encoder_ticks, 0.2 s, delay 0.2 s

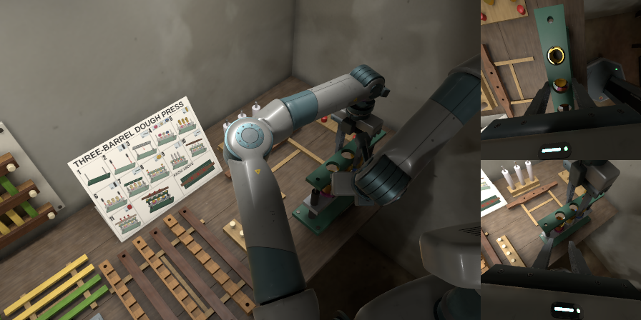R joints 138 9 -92 131 -74 90 136, 410 -19 282, 53 -19 -82, -32 -95 0, 39. L joints 110 1 -93 81 -70 91 15, 567 -113 201, 0 0 -100, -90 -43 0, 54. Torso joints 582. Base. Camera -39 345 997, 65 -14 -75, -28 -96 -6
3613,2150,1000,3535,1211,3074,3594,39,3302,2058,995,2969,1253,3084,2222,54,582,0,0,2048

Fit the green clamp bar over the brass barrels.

3613,2150,1000,3535,1211,3074,3594,39,3296,2058,991,2976,1247,3076,2226,43,583,0,0,2048
